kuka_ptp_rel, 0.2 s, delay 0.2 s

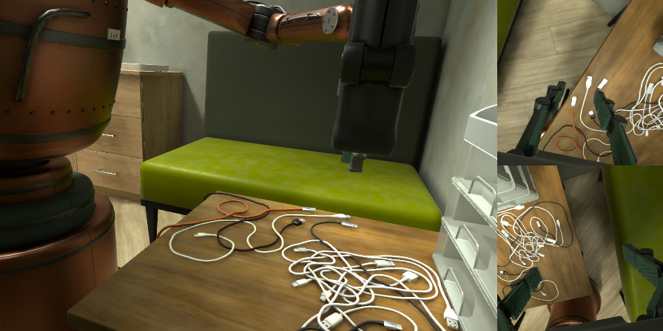R joints 88 60 -67 75 -90 91 -146, 693 -246 272, 0 0 -100, 0 -100 0, 138. L joints 70 51 -59 92 75 -88 69, 699 235 134, -1 0 -100, 29 -96 0, 56. Torso joints 209. Camera 687 -469 305, -29 91 -29, 95 32 6

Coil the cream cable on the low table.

L: PTP_REL {A1 -0.75, A2 -2.49, A3 -0.83, A4 -3.76, A5 -1.46, A6 1.73, A7 -0.44}
L: GRIP(30.0)
